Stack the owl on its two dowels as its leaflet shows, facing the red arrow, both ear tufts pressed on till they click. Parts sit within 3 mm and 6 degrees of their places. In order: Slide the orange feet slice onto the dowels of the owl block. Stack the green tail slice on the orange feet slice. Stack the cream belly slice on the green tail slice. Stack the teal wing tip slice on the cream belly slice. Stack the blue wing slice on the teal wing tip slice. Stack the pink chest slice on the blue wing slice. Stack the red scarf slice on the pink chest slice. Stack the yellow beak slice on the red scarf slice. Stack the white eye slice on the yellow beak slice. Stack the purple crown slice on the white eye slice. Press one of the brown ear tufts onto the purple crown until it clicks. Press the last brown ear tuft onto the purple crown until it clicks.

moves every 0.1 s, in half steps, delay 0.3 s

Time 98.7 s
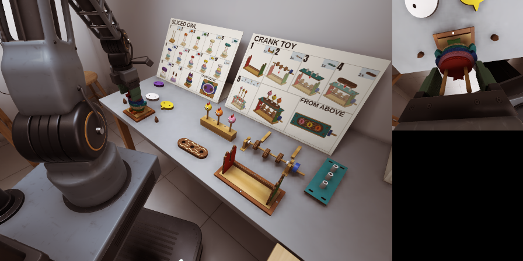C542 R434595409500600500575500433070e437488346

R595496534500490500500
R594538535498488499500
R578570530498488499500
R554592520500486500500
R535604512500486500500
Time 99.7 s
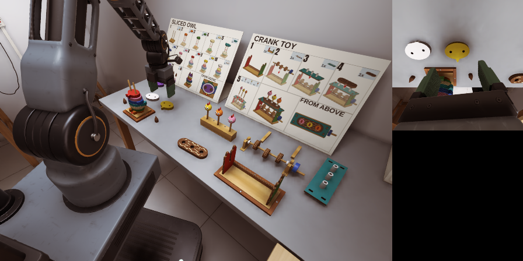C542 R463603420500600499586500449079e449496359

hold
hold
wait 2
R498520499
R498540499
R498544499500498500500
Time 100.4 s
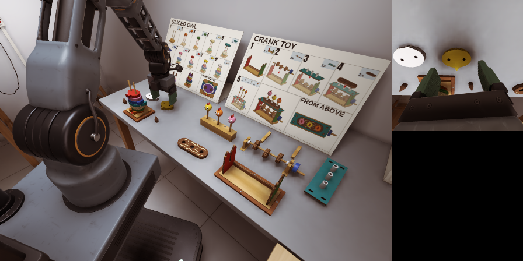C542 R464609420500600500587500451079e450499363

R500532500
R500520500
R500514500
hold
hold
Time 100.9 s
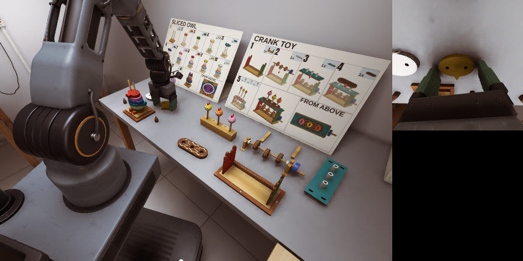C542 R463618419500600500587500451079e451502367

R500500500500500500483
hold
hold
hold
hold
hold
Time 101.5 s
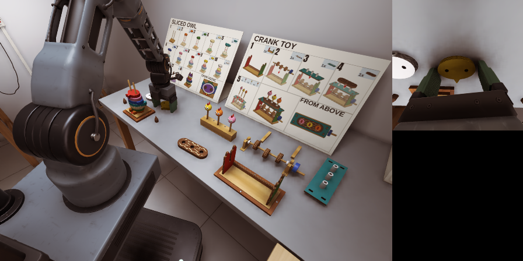C542 R463619419500600500587500451074e451504368

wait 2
R500468500
R500436500
R496414500
R489406498
R482402495499502502500
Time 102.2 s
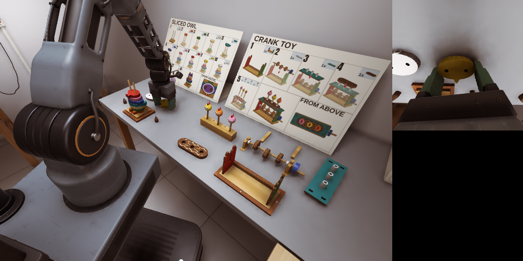C542 R463615420500600500587500451064e451502366

R472402492
R456412487500502500500
R442424483500504500500
R427438477
R421452476500504500500
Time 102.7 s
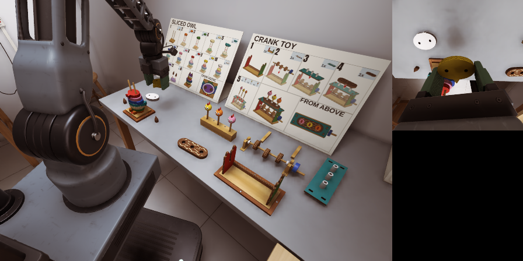C542 R458589418500600500587500451064e446491352

R433474479
R450490485499502502500
R466500490499502502500
R476500492
hold
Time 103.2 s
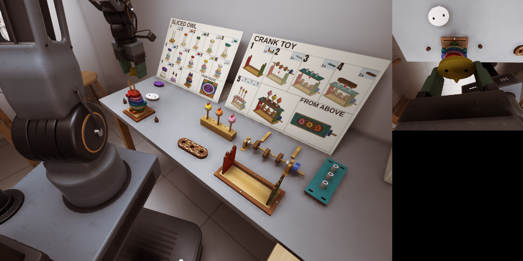C542 R440577412500600501586500448064e439485339

hold
R500500500
hold
hold
hold
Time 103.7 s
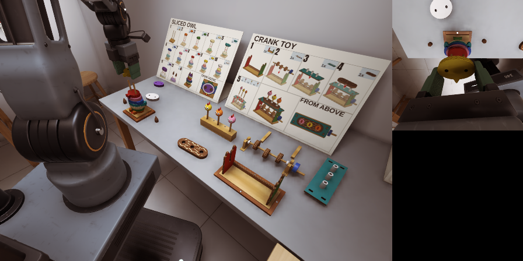C542 R436576411500600500585500447064e438485337

hold
R494512491
R489522484
R490524486
R495520492
R498516499
R500512500
R500510500
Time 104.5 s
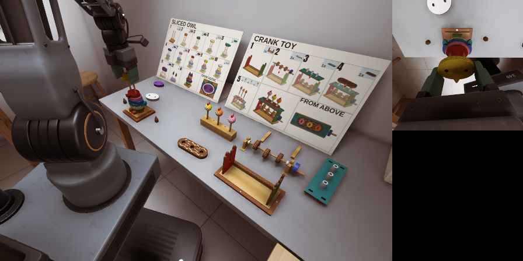C542 R435580409500600500585500447064e438485337

R500508500
R500504500
hold
hold
R501518498
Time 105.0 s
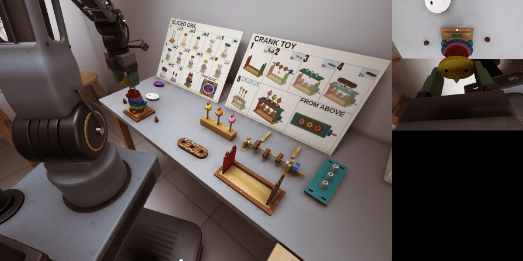C542 R434583408500600500585500447064e438485339

R501536498
R501544498
R501542498
R501530498
R500518500
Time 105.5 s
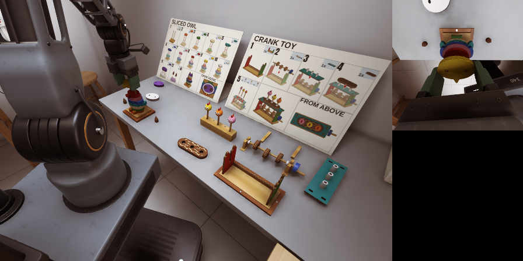C542 R434587408500600500585500447064e438486341

hold
hold
hold
R500500500500500500513
hold
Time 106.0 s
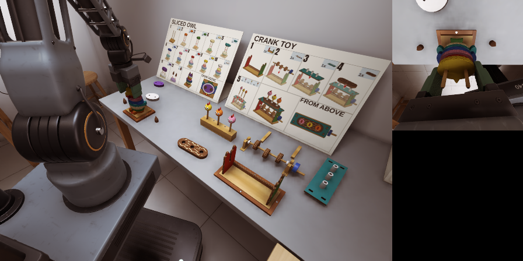C542 R435594408500600500585500447064e437487345

hold
hold
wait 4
R500472500500506500500
R501444503500516500500
R502436508500528500500
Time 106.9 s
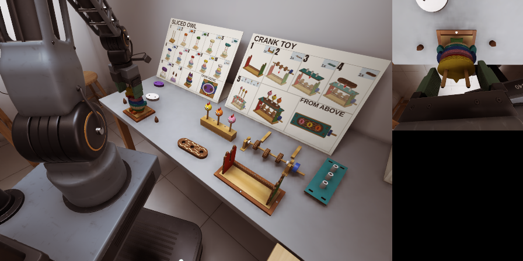C542 R435594408500600500585500447077e437488345

R504446517498540499500
R506460528500546500500
R510472537500550500500
R513488546500552500500
R512502555500552500500
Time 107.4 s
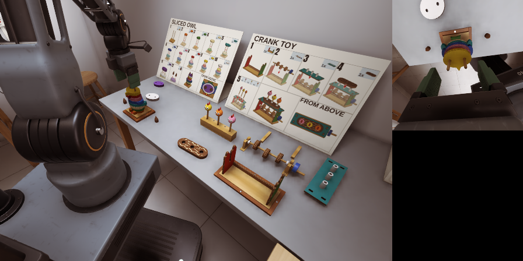C542 R435582410500600500573500432077e438485340

R515516562500552500500
R516528565500550500484
R515538562500550500500
R514544556502552501500
R513552551503552499500
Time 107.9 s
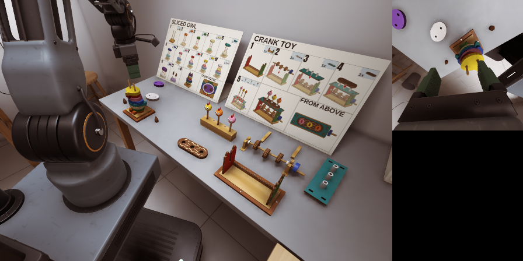C542 R438580423500600500533500406077e439489349

R511560542503550499500
R509570531500550500500
R507574523500550500500
R502572515501544498500
R500564507503536499500
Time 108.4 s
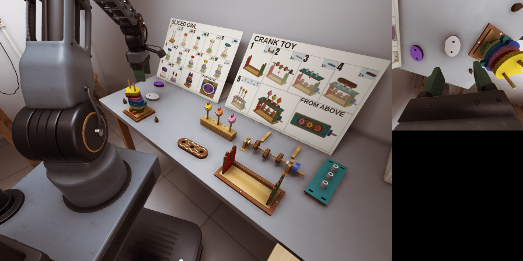C542 R442593437500600500486500401061e440500365

R501540503502520501500
hold
hold
hold
R498500499500500500500
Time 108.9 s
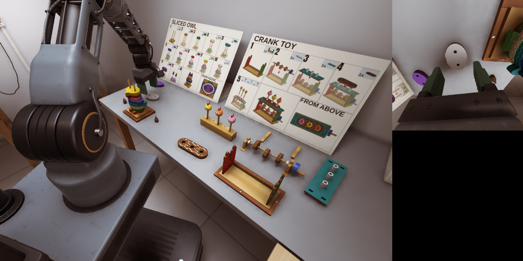C542 R443610441500600500452500412061e441509374

hold
hold
hold
R507508497
R510518492
R510526492
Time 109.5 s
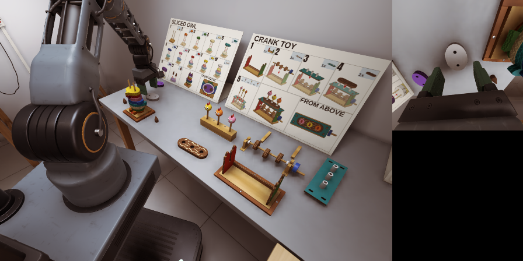C542 R443610441500600500452500412061e441509374

R505526496
R504528498
R501528498
R500520500
R500512500
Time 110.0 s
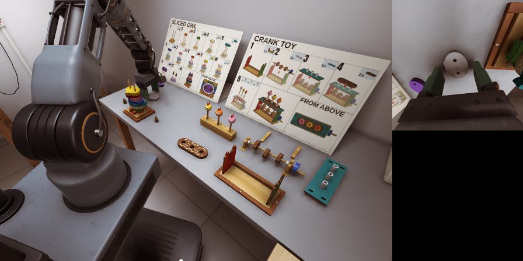C542 R444615440500600500452500412061e442510375

hold
R500502500
R500500500500500500483
hold
hold
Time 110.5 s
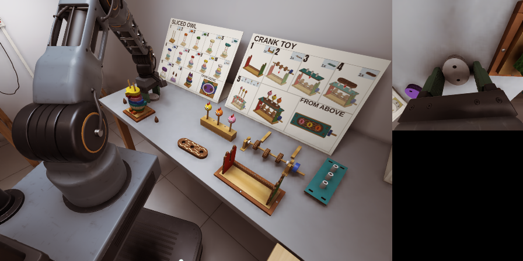C542 R444619440500600500452500412061e442513377

hold
hold
hold
hold
hold
R500476500500494500500
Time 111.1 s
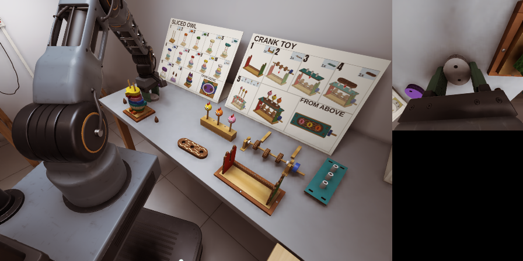C542 R444619440500600500452500412048e442513377

R500452500500486500500
R498444499500474500500
R499448497500464500500
R498450496500456500500
R497450493500452500500
R495452492498446499500
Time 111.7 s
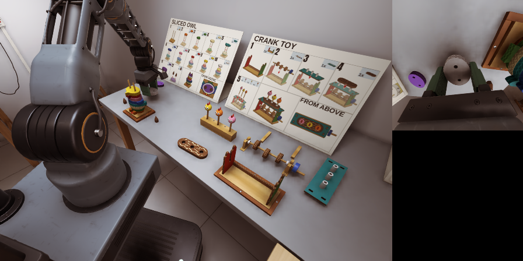C542 R444610440500600500465500406048e442508374

R495454490500444500500
R493456489500442500500
R492458486500442500500
R491464485498442499500
R489468484498442499500
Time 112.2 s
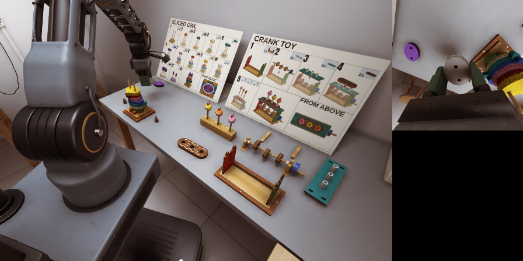C542 R443597437500600500513500401048e441502367

R490470482500442500500
R490472482499442502500
R489474479499442502500
R488476478500442500500
R488478478500442500500
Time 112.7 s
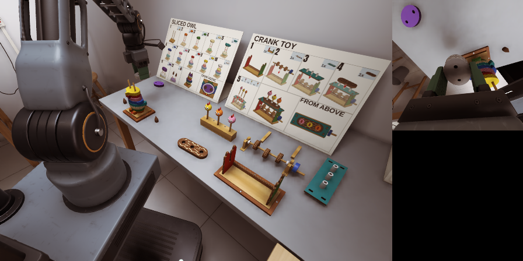C542 R441587433500600500562500422048e440496360

R488480478498442499500
R487482480500440500500
R488482478500440500500
R488480478500442500500
R488480478500444500500
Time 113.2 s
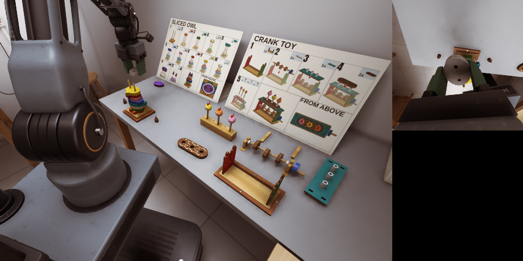C542 R437581427500600500594500465048e438492354

R488480478498442499500
R488480478498442499500
R488480478500444500500
R488482478499444502500
R489482479500448500500
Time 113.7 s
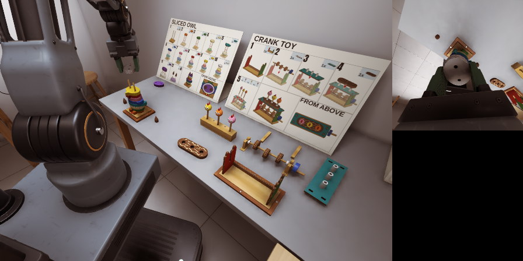C542 R434576421500600500598500520048e437488347

R490484482500452500500
R491486485500460500500
R493490489498470499500
R495494492498480499500
R499496494500486500500
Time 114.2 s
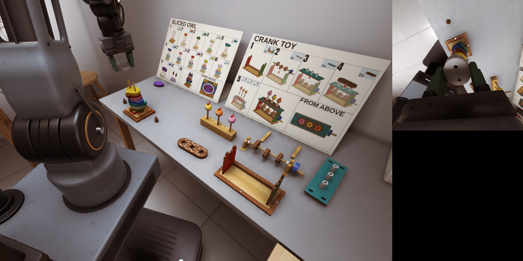C542 R431571416500600500578500563048e437485340

R499498497
R500498500500498500500
hold
R500500500
hold
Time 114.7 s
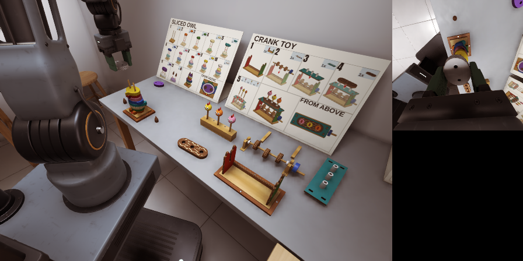C542 R430570414500600500568500573048e437485338

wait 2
R511518493
R524538484
R531546481
R527542484500498500500
R519534488
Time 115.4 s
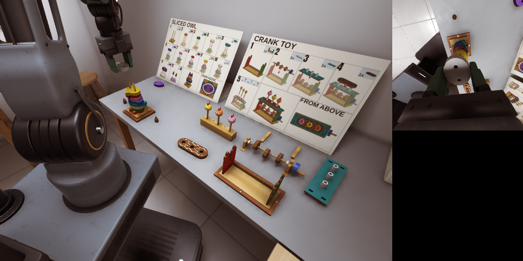C542 R432573413500600500568500574048e437485338

R511524493
R505516496
R501512498
R500508500
R500508500
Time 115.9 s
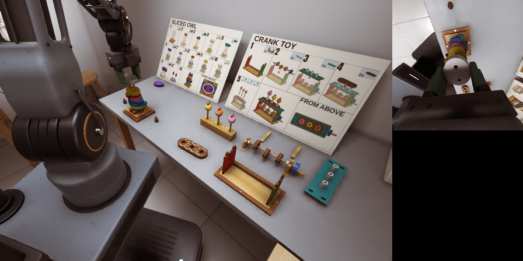C542 R437582410500600500567500574048e438485340

hold
hold
hold
R500524500
R500546500
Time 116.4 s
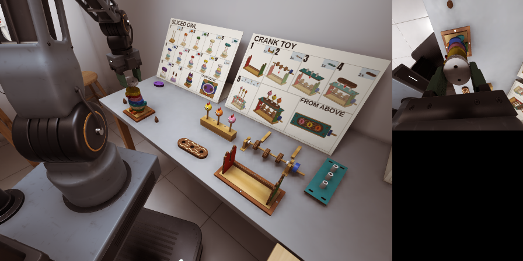C542 R437584410500600500567500574048e438486341

R500540500
R500520500
R500506500
hold
hold
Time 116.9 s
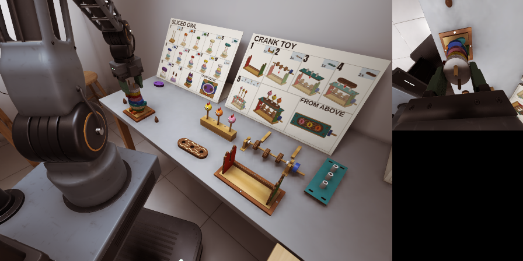C542 R437591410500600500567500574048e438487345

R500502500500500500511
hold
hold
hold
hold
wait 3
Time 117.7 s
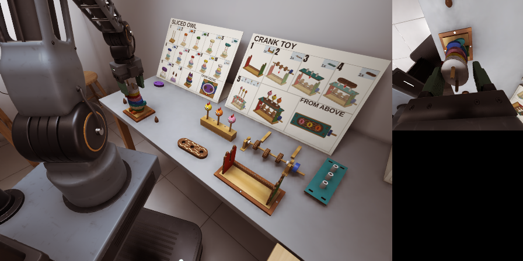C542 R437591410500600500567500574059e438487345

R500474500500504500513
R499450502500512500500
R502442508500524500500
R503452521500534500500
R505470536500542500500
R508486548500546500500
R512508560500546500500
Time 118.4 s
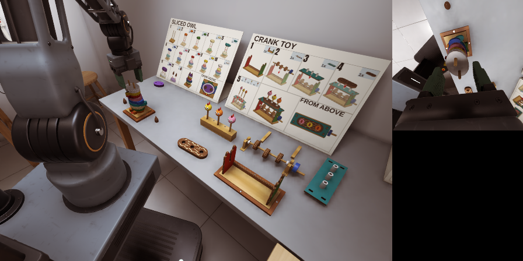C542 R437583411500600500574500568062e438486341

R513524570500546500500
R513538577500546500500
R513548584502546501500
R515554585503544499500
R513558584501542498500
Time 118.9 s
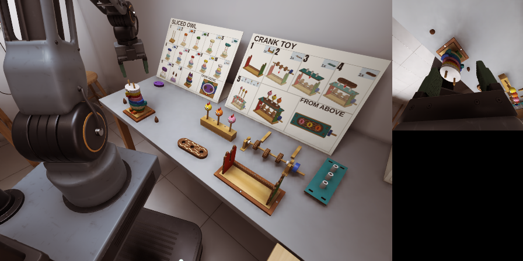C542 R439581424500600499595500532072e439490351

R513558584500542500500
R515558585502544501500
R516556583503544499500
R513556581503542499500
R511550573503536499500
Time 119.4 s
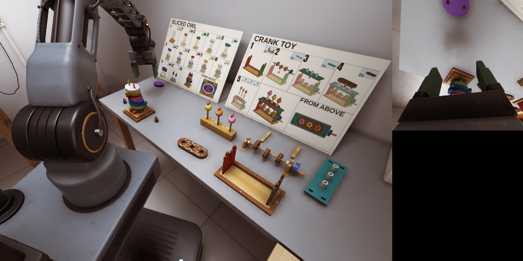C542 R443595447500600499600500492072e441507372

R510542559502530501500
R507524533502516501500
hold
R501498503501500498500
hold
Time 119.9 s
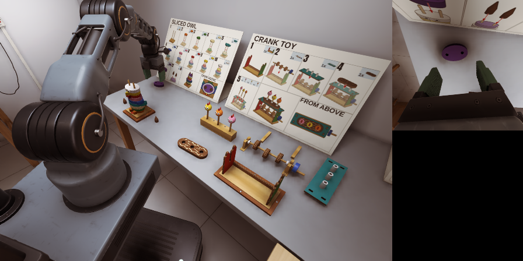C542 R446609466500600499590500457072e443531387

hold
hold
hold
R498520499
R497538498
R497542498
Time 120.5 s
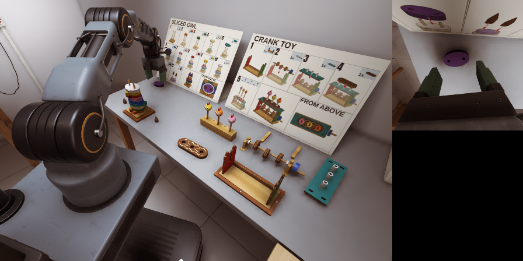C542 R447610468500600500589500455072e443533388

R500530500
R500522500
R500514500
hold
hold
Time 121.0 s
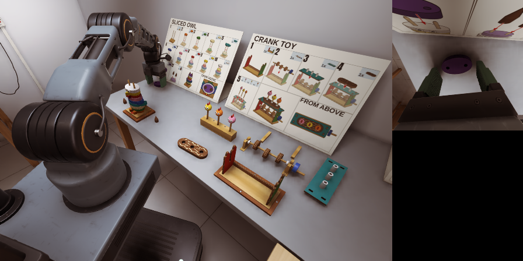C542 R446617468500600500589500455072e443537389

R500500500500500500482
hold
hold
hold
hold
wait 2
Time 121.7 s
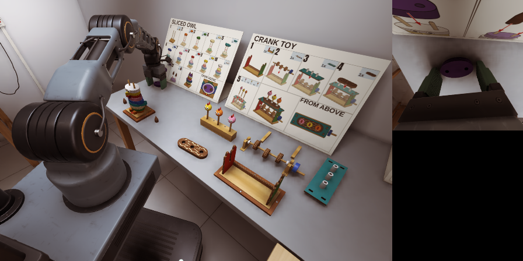C542 R446619468500600500589500455071e442538389

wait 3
R501464498500502500500
R500428493500504500500
R495406473502508501500
R490410451500510500500
R486416432500512500500
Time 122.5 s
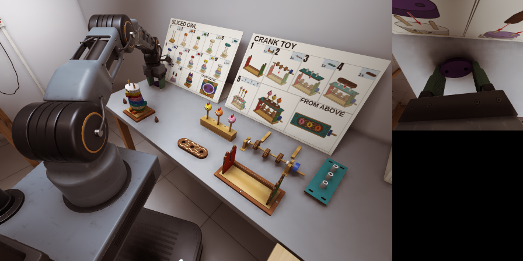C542 R446617468500600500589500455057e442536389

R484426417498512499500
R483438407497512501500
R482446401499512502500
R481454396499510502500
R480458393498510499500
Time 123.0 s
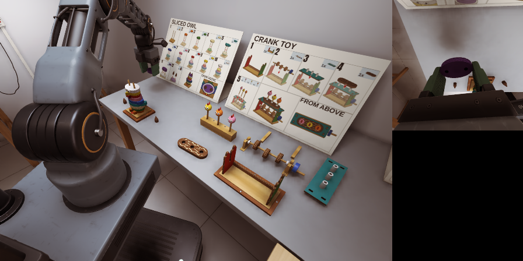C542 R444594454500600501585500447057e441511376

R481462396498510499500
R481464398497510501500
R484476417497510501500
R487490438
R492498457497504501500
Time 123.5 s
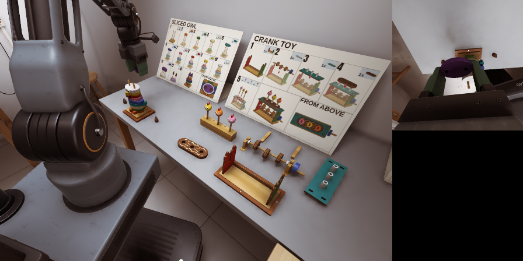C542 R439581426500600501579500438057e439491352

R495500471
R498500485500502500500
R499500494
hold
hold
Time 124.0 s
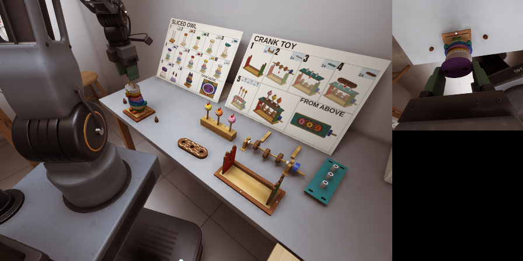C542 R436578411500600500575500434057e438485338

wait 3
R494506494
R490512489500502500500
R491514492
R495516497
R498516499
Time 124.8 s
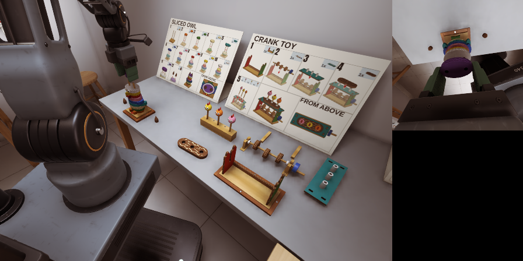C542 R435579410500600500575500434057e438485338

R501512498
R501510498
R500508500
R500506500
R500502500
